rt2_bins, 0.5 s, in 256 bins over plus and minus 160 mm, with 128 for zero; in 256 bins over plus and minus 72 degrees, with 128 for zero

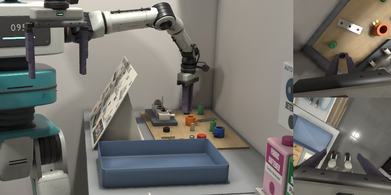R 440 23 332, 0 0 -100, 0 -100 0, 128. L -23 765 29, 0 1 -100, 52 -85 -1, 28. Base. Camera 1617 -382 566, -84 48 -24, 49 87 2

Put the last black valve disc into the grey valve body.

0 128 128 128 128 128 128 0 128 128 128 128 128 128 255 128 128 128
